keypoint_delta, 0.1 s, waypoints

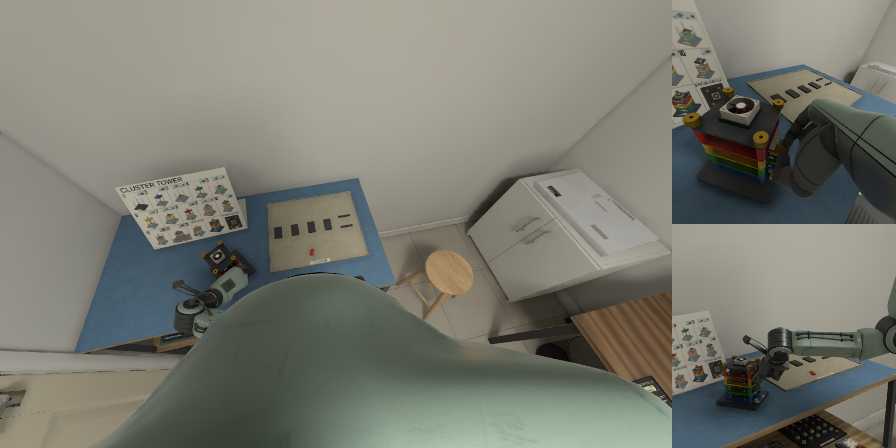R -402 857 288, -32 89 33, 72 0 69, 3, tips 22 40 129, 24 71 131, 8 54 75, -13 52 68. Base. Camera 941, 0 85 53, 100 0 0

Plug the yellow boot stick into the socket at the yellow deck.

R498501502502499503496499497t501503499i501497499m500500500r500500500 B500500500
